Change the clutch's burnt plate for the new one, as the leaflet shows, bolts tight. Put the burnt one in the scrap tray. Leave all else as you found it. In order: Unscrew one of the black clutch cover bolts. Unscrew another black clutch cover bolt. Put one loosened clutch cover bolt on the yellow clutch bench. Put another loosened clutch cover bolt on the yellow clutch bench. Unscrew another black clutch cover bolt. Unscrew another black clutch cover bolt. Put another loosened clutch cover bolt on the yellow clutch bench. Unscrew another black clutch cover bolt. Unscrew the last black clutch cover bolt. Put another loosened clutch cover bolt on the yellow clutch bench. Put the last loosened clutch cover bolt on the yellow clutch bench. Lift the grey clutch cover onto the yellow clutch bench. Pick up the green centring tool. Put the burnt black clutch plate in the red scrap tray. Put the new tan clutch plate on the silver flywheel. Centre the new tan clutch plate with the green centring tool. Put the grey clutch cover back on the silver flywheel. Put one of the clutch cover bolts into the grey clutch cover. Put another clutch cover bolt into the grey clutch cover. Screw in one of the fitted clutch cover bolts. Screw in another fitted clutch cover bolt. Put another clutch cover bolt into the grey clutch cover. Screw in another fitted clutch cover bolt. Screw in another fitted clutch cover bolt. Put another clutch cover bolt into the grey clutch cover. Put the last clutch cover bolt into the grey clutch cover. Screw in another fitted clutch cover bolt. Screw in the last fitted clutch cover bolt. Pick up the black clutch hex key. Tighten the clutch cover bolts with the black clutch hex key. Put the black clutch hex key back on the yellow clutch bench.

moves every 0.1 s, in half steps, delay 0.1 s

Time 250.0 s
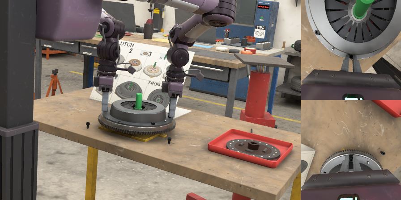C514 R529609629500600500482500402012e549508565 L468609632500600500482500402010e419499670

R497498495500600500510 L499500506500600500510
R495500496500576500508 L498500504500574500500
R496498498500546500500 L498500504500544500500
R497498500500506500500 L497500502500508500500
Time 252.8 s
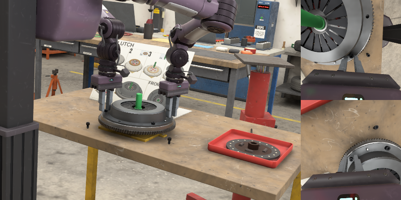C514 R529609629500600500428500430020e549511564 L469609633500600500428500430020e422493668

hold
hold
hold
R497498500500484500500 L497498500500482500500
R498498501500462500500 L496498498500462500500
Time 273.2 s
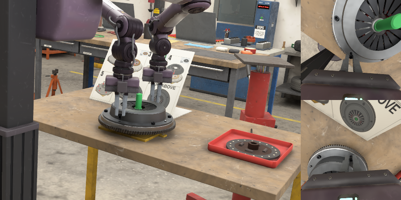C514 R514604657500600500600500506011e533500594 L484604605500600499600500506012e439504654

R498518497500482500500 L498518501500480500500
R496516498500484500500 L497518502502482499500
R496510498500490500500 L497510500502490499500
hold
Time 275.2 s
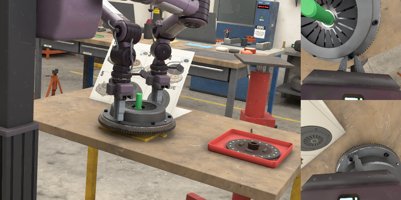C514 R515608656500600500551499414021e534511591 L483608606500600500551500414020e439505654

R493496500500388500500 L502498496502390499500
R493498500500392500500 L500498497502392499500e490530500
R494498499500402500480 L500500497500400500480e499506498
R493498497500426500500 L500500500500426500500
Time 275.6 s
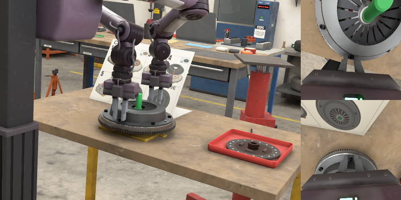C514 R514608657500600500599500489021e533503594 L483608605500600500599500489020e436513654

R494498499500454500500 L500498500500456500500
R499498498500492500500 L499498498500492500500
R500498500500530500500 L497500500500528500500e506484501
R502498499500564500500 L494500499500564500500
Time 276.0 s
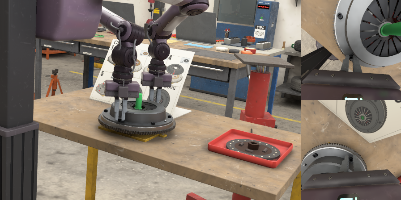C514 R514608657500600500599500515012e532502595 L484608605500600500599500515011e436514654

R503498498500590500500 L494500499500592500500
R503498498500606500500 L493500500500606500500
R503498498500612500500 L494500502500612500500
R502498496502610499500 L494500502500608500500
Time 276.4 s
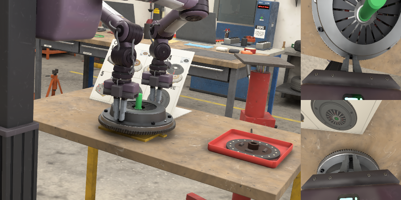C514 R515608656500600500583500444012e533509592 L483608605500600500583500444010e439505653

R502498496502600499510 L494500502500598500510e504482499
R500498497500574500508 L494500502500574500500
R499498498500544500500 L496500501500546500500
R497498500500506500500e496494505 L496500501500508500500
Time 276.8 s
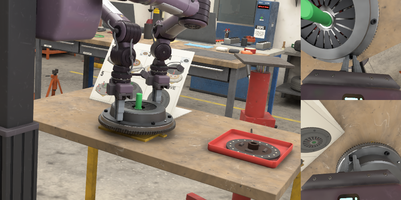C514 R515608656500600500531500405021e534513590 L483608606500600500531500405010e441501653

R494498499500470500500 L497500500500470500500
R494496502500436500500 L499498498500436500500
R494500502499410498500 L499498496500410500500
R494498502500394500500 L502498496502394499500
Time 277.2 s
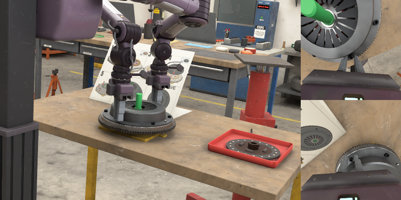C514 R515608656500600500551500414020e534510591 L482608606500600500551500414020e439504654

R493498500500388500500 L502500496502388499500
R494498499500392500500 L500500497500390500500
R494498499500402500480 L502498499500400500480e491522501
R494498499500426500500 L502498499500426500500
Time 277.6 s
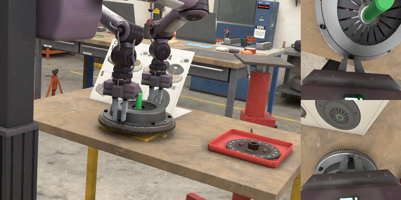C514 R514608657500600500599500489020e533504594 L483608605500600500599500490020e436514654

R494498499500454500500 L500498500500456500500e504492499
R497498500500492500500 L499500498500494500500e510472500
R499498498500530500500 L496498498500530500500e510472500
R502498499500564500500e499512498 L496498498500564500500
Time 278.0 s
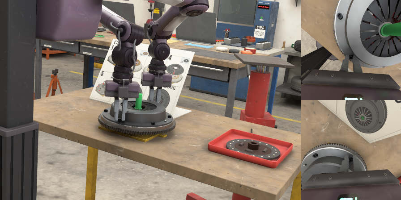C514 R514608657500600500599500515012e532503595 L484608605500600500599500515012e437511654

R503498498502590499500 L494498499500590500500e506478501
R503498498502606499500 L494498499499606498500
R502498496500612500500 L493498500500610500500
R502498496500610500500 L494498502502608499500
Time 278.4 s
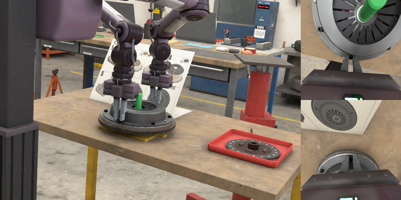C514 R515609656500600500583500444012e534508592 L483608605500600500583500444012e440504653

R501498494500600500510 L494498502500600500510e501484502
R499498496500574500508 L494498502500576500508
R498498497500548500500 L494498502500548500500e497506502
R499498498500524500500 L496498501500524500500
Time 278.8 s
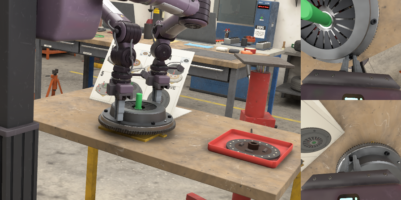C514 R515609656500600500535500406012e534512590 L483609606500600500535500406012e440501653

hold
R494498499
hold
hold
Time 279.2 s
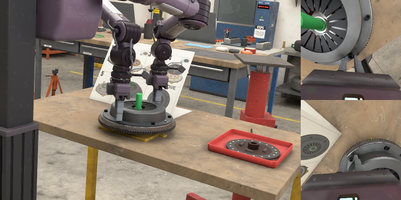C514 R515608656500600500525500403020e534513590 L482608606500600500524500403020e440502653

hold
R497498500500484500500 L497500500500482500500
R497498500500462500500 L499500498500462500500
R497498502500434500500 L499498498500436500500
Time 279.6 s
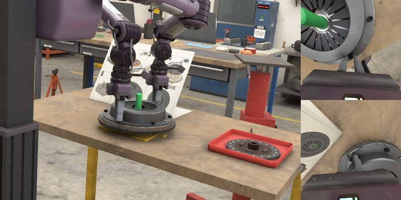C514 R515608656500600500534500406020e534512590 L482609606500600500534500406020e440503653

R495498503500410500500 L499498496502410499500
R494498502502396499500 L499500496502394499500
R493498500502388499500e493470517 L500500497500388500500
R493498500500392500500 L500498497500392500500e490528500
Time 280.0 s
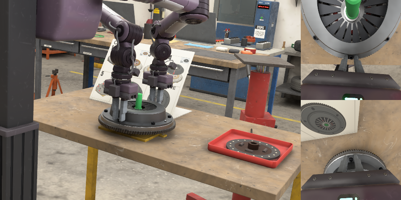C514 R515609656500600500587500450020e534508592 L483609605500600500587500451020e437510654

R493496500500400500480 L502498499500402500480e500506497
R493498497500424500500 L502500499500426500500
R496498498500456500500 L500500500500454500500
R499498498500494500500 L497498500500492500500
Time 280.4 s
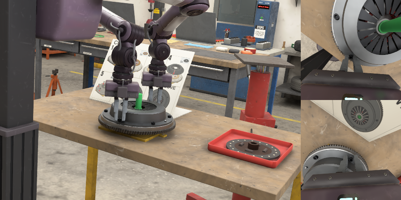C514 R514609657500600500599500514020e532502595 L484609605500600500599500514012e436514654

R499498498500528500500 L497498500500528500500
R502498499499564498500 L494498499500564500500e510472500
R503498498499592498500 L494498499502592499500
R503498498502606499500 L493498500502606499500
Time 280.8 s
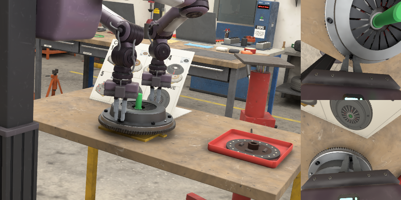C514 R514608657500600499596500473011e533505594 L483609605500600500596500473011e438509654

R503498498502612499500 L494498502500612500500
R502498496500608500500 L494498502500608500500
R502498496500598500510 L495498503500598500510e506482498
R500498497500576500500 L495498503500576500509
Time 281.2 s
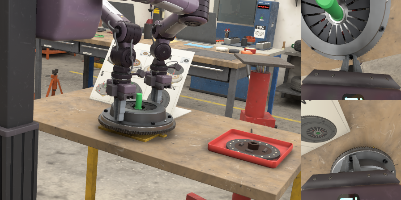C514 R515608656500600500546500411011e534511591 L483609605500600500546500411011e440503653

R499498498502546499500 L497498502500546500500
R497498500502506499500 L496500501500506500500
R498498501500470500500 L499500498502470499500
R496500501500436500500 L500500497500436500500
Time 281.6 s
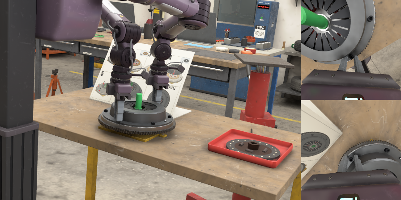C514 R515609656500600500538500407021e534512590 L482609606500600500538500408020e440503653

R494498502500410500500 L500498497500410500500
R491498501499394498500e490470520 L499498496500394500500
R492496503500388500500 L499498496502390499500
R493498500500392500500 L500500497502392499500
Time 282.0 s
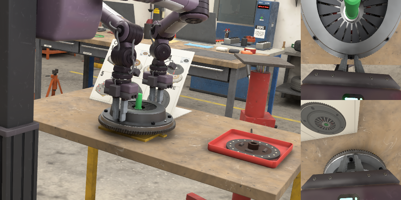C514 R514608657500600500592500460021e533506593 L483608605500600500592500460020e437511654

R494498499500402500480 L502500499500400500480e496512501
R496498498500426500500 L500500500500426500500
R496498498500454500500 L500498500500456500500
R496498498500492500500 L499498498500492500500
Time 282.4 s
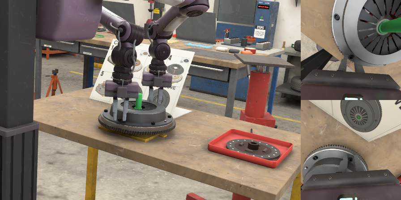C514 R514609657500600500599500517021e532502595 L484609605500600500599500516020e436514654

R497498500500530500500 L497498500500528500500
R502498499500564500500 L494498499500564500500e510472500
R503500498500590500500 L494500499500590500500
R502500496500606500500 L493500500500606500500
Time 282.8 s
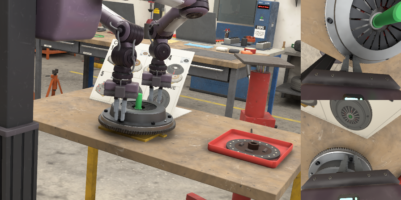C514 R514608657500600500596500473011e533506593 L483609605500600500596500473010e438509654

R504500495499612498500 L494500502500612500500
R501500494499608498500 L494500502500610500500
R501500494500598500510 L494500502500600500510e503484500
R499500496500576500500 L495500503500574500500
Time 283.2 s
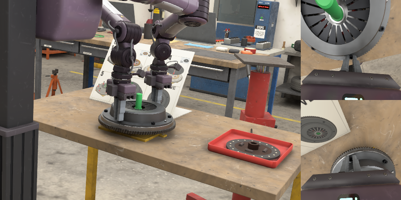C514 R515608656500600500554500416011e534510591 L483609605500600500554500416010e440503653

R498500497500546500500 L496500501500544500500
R496500498500506500500 L496500501500508500500
R496500501500470500500 L497500500500472500500
R495498503502436499500e494480516 L498500497500436500500
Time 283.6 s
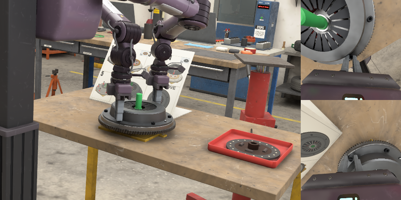C514 R515609656500600500538500408021e534513590 L483609606500600500537500407010e440503653

R495496503502410499500 L498500497500408500500
R494496502500394500500 L500498497500394500500
R493498500500390500500 L502498496502388499500
R493498500500392500500 L502500496502390499500
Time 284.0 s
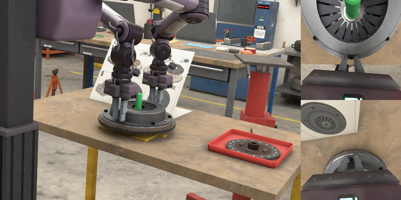C514 R515609657500600500587500451021e534508592 L483609605500600500587500450020e437509654

R494498499500400500480 L502500499500400500480e499508498
R494498499500424500500 L500498500500426500500
R496498498500454500500 L500498500500456500500
R496498498500494500500 L497500500500492500500
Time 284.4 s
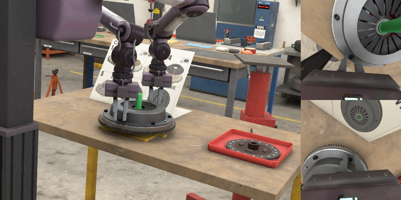C514 R514609657500600500599500517021e532503595 L484609605500600500599500516020e436514654

R500498500500530500500 L497498500500528500500
R502498499500564497500 L496498498500564500500e510472500
R504498499500590497500 L494498499500590500500
R503498498500606500500 L493498500500606500500
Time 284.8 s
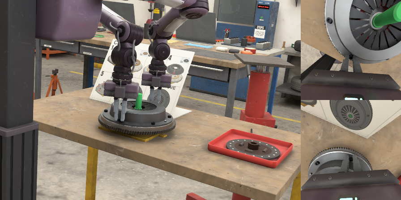C514 R514609657500600500596500473012e533506593 L483609605500600500596500473012e438509654

R503498498500612500500 L494498502500612500500
R502498496502608499500 L494498502500608500500
R502498496502600499510e500518493 L494498502500600500510e506484501
R500498497500576500508 L494498502500574500508
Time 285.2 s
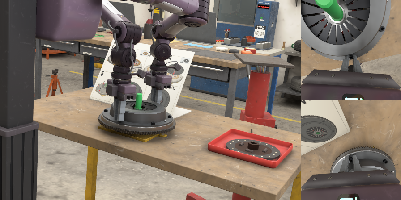C514 R515609656500600500546500411012e534511591 L483609606500600500546500411012e440503653

R499498498500548500500 L496498501500548500500
R499498498502522499500 L496498501500524500500
R496500498499506498500
hold
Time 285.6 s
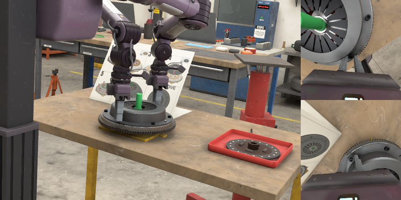C514 R515609656500600500525500403020e534513590 L482609606500600500525500403020e441501653

R497498500500500500500
R499498498
hold
hold
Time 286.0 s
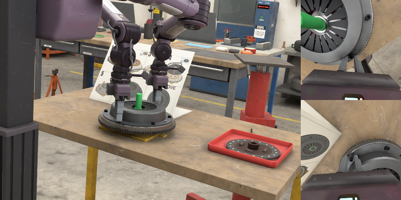C514 R515609656500600500525500403020e534513590 L482609606500600500525500403020e441501653

R497498500500482500500 L499498498502484499500
R497498500500462500500 L499498498502462499500
R496498501500436500500 L498500497500434500500
R494498502500410500500 L500500497500410500500
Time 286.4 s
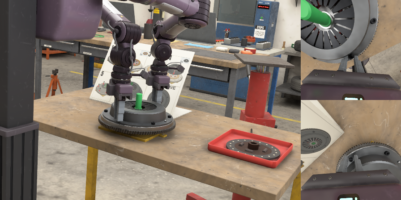C514 R515609656500600500551500414020e534511591 L483609605500600500552500415020e439504653

R492498503500394500500 L500500497500396500500
R492498503500388500500 L500498497500390500500
R493498500500392500500 L500498497500392500500
R494498499500402500480e492472516 L502500499502400499480e491518501
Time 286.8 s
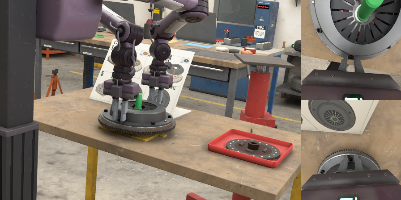C514 R514609657500600499598500480020e533506594 L483609605500600500598500480020e436513654

R496498498500426500500 L499500498502426499500
R496496498500454500500 L499498498500456500500e503492500
R499498498502492499500 L499498498500492500500e510474500
R502498499502530499500 L499498498500528500500e512470499
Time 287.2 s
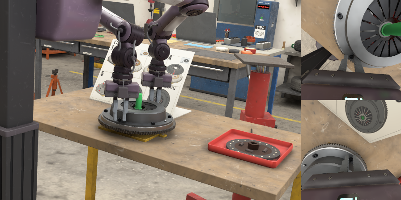C514 R514609657500600500598500517012e532502595 L483609605500600500599500517019e436513654

R502498499500566500500 L496498498500564500500
R503498498500592500500 L494498499500592500500e504480502
R503498498500604500500 L494498499500606500500
R502498496500610500500 L493498500500612500500
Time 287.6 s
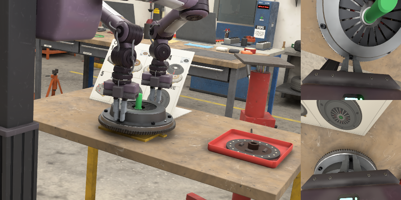C514 R514609657500600500593500463012e533506593 L483609605500600500593500463012e438508654

R502498496500608500500 L493498500500608500500
R501498494500600500510 L494498502500598500510e503482500
R499498496500576500508 L494498502500574500508
R499498498499546498500 L494498502500546500500e495508503
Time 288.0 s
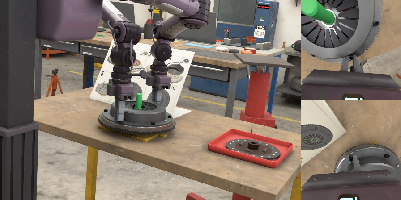C514 R515609656500600500535500406012e534513590 L483609606500600500535500406016e440501653

R497498500500506497500 L496500501500508500500e487526509
R498498501500470500500 L499500498500470500500e487530507
R496498501500436500500 L499498498500436500500
R494496502500410500500 L500498497500410500500e493526500
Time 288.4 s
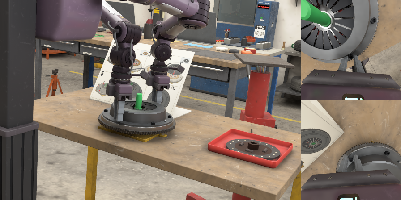C514 R515609656500600500551500414020e534511591 L483609606500600500551500414020e438507654

R493498500500394500500 L500500497500394500500
R494498502500388500500e490470520 L502500496500388500500e490532500
R493498500500390500500 L500500497500392500500
R493498500500400500480 L502498499500400500480e496514498
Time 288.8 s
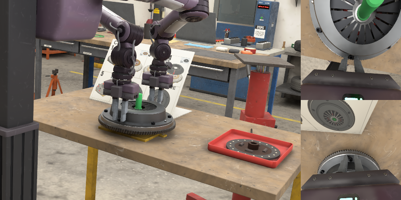C514 R514609657500600500598500480020e533505594 L483609605500600499598500479020e436514654

R493498497500426500500 L500498500501424502500e506490498
R494498499500456500500 L499498498501456502500
R498498497500494500500 L499498498502494499500e504490499
R502498499500528500500 L497498500500528500500e506482501
